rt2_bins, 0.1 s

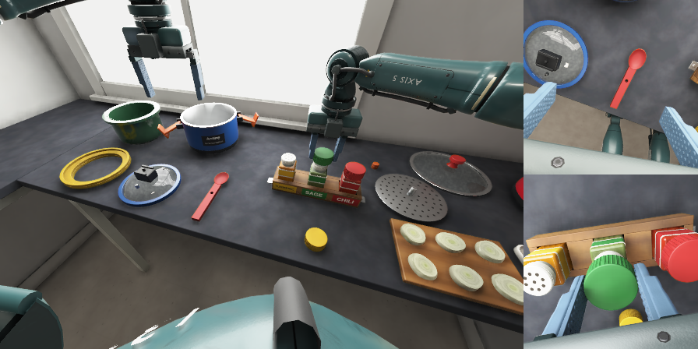R 542 -101 135, 0 0 -100, -9 -100 0, 49. L 540 262 280, 0 1 -100, 0 -100 -1, 110. Base. Camera 112 10 440, 73 9 -67, 12 -99 0

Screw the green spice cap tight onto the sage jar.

0 128 129 124 128 128 128 155 128 128 128 128 128 128 0 128 128 128
